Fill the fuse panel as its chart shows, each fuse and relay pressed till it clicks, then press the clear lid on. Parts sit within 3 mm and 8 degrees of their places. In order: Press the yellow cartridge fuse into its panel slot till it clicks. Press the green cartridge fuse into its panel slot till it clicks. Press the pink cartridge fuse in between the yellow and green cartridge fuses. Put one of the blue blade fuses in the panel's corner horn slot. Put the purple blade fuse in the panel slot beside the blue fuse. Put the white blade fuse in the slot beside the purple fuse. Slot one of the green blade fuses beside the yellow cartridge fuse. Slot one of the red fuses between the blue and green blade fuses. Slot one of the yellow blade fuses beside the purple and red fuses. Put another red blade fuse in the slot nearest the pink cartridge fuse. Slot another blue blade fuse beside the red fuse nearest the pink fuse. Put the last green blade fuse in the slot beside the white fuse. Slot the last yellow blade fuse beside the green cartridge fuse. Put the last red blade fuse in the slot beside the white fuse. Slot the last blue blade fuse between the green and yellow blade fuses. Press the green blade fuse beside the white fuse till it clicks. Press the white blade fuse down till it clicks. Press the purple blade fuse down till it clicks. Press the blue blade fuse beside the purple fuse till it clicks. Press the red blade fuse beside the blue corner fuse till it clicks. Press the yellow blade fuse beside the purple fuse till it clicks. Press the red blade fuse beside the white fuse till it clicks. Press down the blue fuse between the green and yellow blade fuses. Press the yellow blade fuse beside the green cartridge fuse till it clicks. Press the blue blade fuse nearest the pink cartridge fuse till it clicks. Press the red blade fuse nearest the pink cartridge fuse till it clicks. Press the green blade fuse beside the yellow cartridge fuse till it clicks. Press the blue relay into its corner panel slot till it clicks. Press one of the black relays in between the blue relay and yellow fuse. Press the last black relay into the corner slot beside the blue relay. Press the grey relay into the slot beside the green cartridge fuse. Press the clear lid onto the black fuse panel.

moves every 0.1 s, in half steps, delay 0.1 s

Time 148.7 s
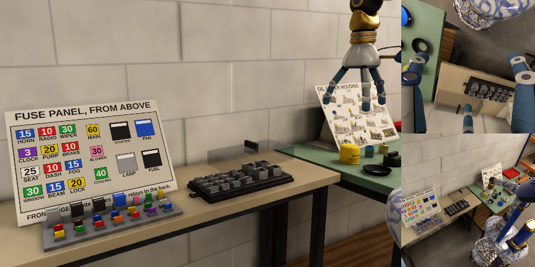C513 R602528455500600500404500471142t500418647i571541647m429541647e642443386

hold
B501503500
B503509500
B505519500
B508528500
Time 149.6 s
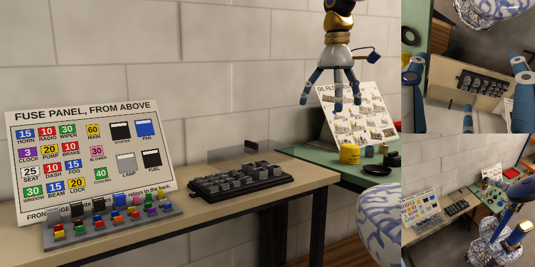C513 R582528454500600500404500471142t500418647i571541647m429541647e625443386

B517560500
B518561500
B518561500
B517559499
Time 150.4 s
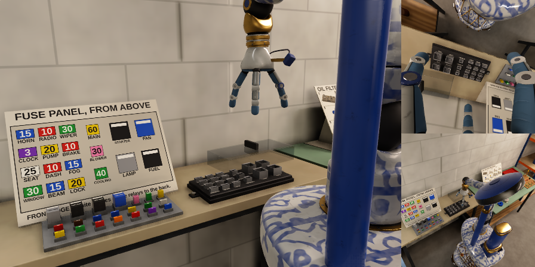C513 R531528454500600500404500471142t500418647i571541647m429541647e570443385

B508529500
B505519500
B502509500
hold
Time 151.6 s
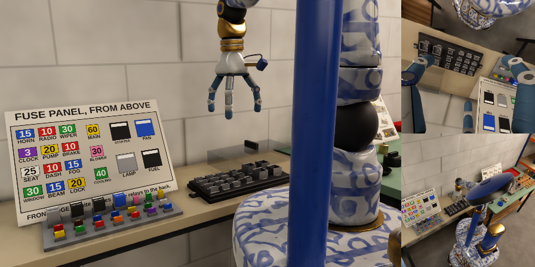C513 R518531453500600500405500470126t500429647i561535647m439535647e560443387

R479516499t500505500i491495500m509495500
R479518499500498500500t500505500i491495500m509495500
R479518499t500506500i491495500m509495500
R479516499500498502500t500507500i491495500m509495500
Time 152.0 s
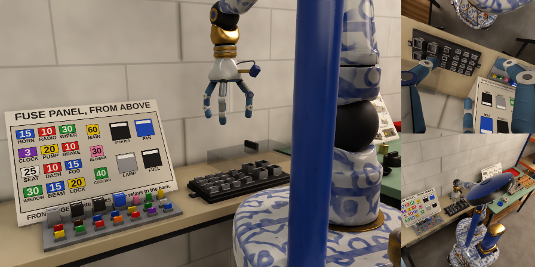C513 R514535453500600500405500468105t500437647i551529647m449529647e558443390

R479516499500496502500t500508500i491495500m509495500
R479518499t500508500i490494500m510494500
R479518499500498500500t500508500i490494500m510494500
R479518499500498500500t500508500i490494500m510494500
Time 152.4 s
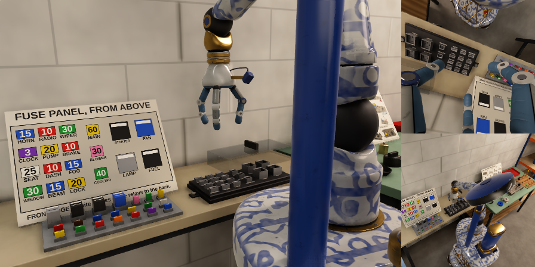C513 R509538453500600500406500467082t500446647i540523647m460523647e556444392

R479516499t500508500i489494500m511494500
R479516499500498500500t500511500i489494500m511494500
R479518499500498500500t500512499i489493499m511493499
R479518499t500513499i490494499m510494499
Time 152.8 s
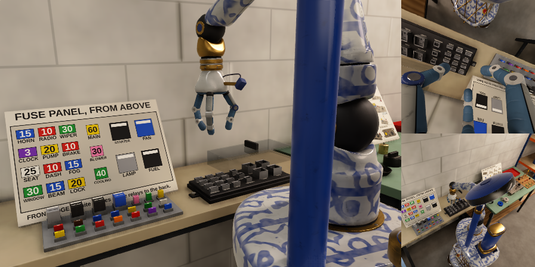C513 R505542452500600500406500465055t500458647i528516647m472516647e553444396

R479516499500498500500t500513500i495497500m505497500
R479516499500496500500t500512500i496498500m504498500
R479518499i499500500m501500500
R481518498t500507497i487493495m513493495
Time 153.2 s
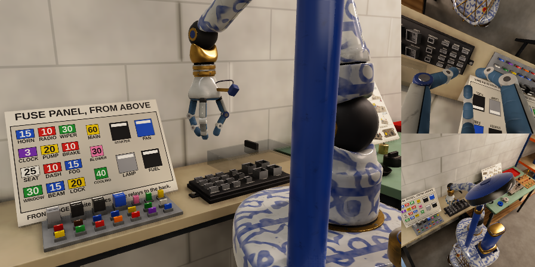C513 R500546452500600500407500463033t500473647i520512647m480512647e550445399

R479518499500498502500t500502500i499499500m501499500
R479518499t500504499i495497498m505497498
R479518499500498500500t500513496i487493493m513493493
R479516499502498500500t500501501i503502501m497502501
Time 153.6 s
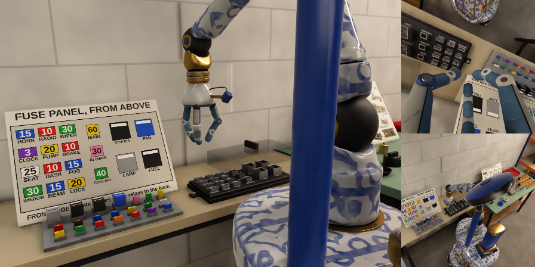C513 R496550452500600500407500462021t500479645i515508645m485508645e547446402

R479516499502498500500
R479516499500498500500
R479518499500498500500
R479518499500498502500i502501501m498501501
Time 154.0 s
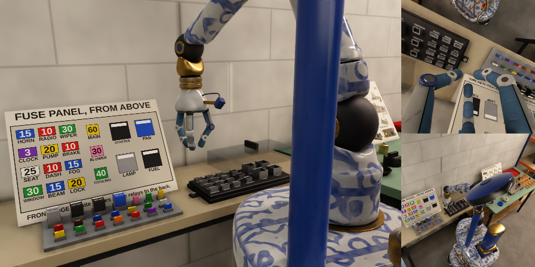C513 R491553451500600500408500461025t500479646i517510646m483510646e544447405

R479518499500498502500
R479516499500498500500
R479516499500496500500
R479518499
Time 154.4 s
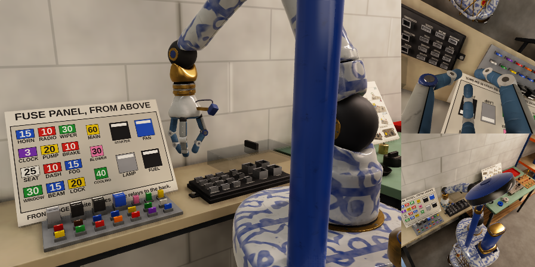C513 R487557451500600500409500459027t500479647i518511647m482511647e541449408

R481518498500498500500
R479518499500498500500
R479516499
R479518499500498500500
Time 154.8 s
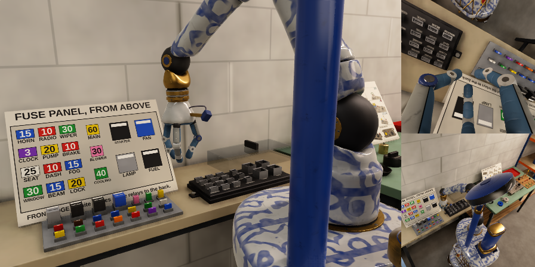C513 R482561451500600500409500458027t500479647i518511647m481511647e537451411

R479518499
R479518499500498502500
R481516498500496502500
R481518498
